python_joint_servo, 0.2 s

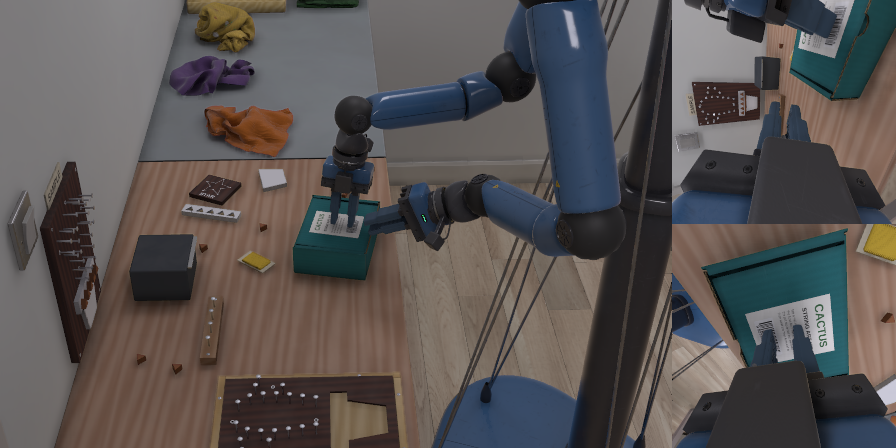R joints -33 12 78 5 -82 -63, 451 54 81, 6 14 -99, 99 10 7, 24. L joints -50 -35 108 -72 -52 2, 359 146 149, 91 9 -41, -41 -4 -91, 12. Torso joints 843. Base. Camera -52 1534 1173, 27 -77 -58, -95 -32 -1
right.servo_j([-0.583, 0.211, 1.356, 0.090, -1.439, -1.097])
right.gripper.move(0.024)
left.servo_j([-0.864, -0.603, 1.886, -1.253, -0.908, 0.041])
left.gripper.move(0.012)
torso.move(0.843)
base.move(0.000, 0.000, 0.000)

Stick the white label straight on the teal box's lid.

right.servo_j([-0.582, 0.216, 1.318, 0.091, -1.407, -1.102])
left.servo_j([-0.849, -0.601, 1.882, -1.257, -0.895, 0.038])
